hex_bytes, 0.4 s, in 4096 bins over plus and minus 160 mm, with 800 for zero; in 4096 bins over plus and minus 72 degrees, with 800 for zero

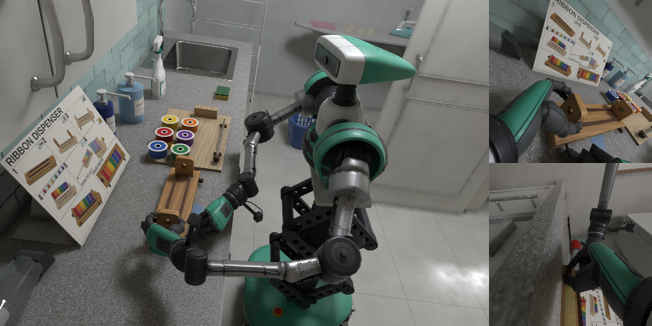R -45 795 707, -77 61 -18, -3 -33 -94, 3, tips 15 35 124, 16 60 125, 7 45 63, -10 43 56, -22 42 50. L -118 735 703, 4 38 92, 100 1 -5, 54, tips 15 -12 124, 24 -82 125, 6 -82 125, -10 -43 56, -22 -41 51. Base. Camera 1725, 8 59 80, 99 -13 0

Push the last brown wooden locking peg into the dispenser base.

7B3804859800800800FFF800800800800800800800800800800800800800800800800800800800800800968800800800800800800800800800800800800800800800800800800
